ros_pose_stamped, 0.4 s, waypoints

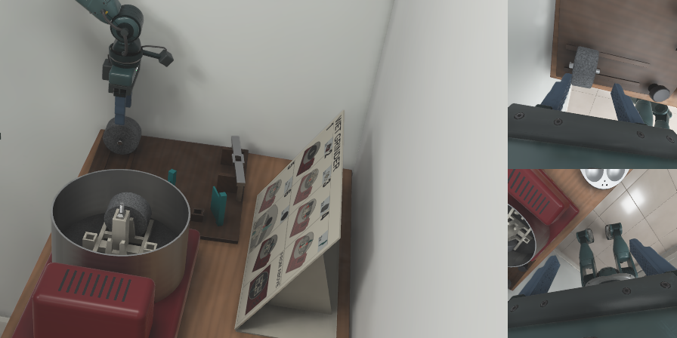R 347 20 1169, 0 -1 -100, 0 -100 1, 110. L 102 623 927, -1 0 -100, 53 -85 0, 62. Base. Camera 1137 -524 1907, -42 70 -58, 80 58 12
right_pose: {position: {x: 0.3468, y: 0.0197, z: 1.1690}, orientation: {x: 1.000, y: 0.000, z: 0.000, w: 0.006}}
right_gripper: {position: 0.1100}
left_pose: {position: {x: 0.1016, y: 0.6233, z: 0.9266}, orientation: {x: -0.961, y: -0.278, z: 0.004, w: 0.001}}
left_gripper: {position: 0.0624}
base: {forward: 0.0000, left: 0.0000, turn_left: 0.000}

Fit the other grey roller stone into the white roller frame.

right_pose: {position: {x: 0.3469, y: 0.0196, z: 1.1690}, orientation: {x: 1.000, y: 0.000, z: 0.000, w: 0.006}}
left_pose: {position: {x: 0.0905, y: 0.6347, z: 0.9153}, orientation: {x: -0.959, y: -0.282, z: 0.005, w: 0.004}}
base: {forward: -0.0001, left: -0.0001, turn_left: 0.000}
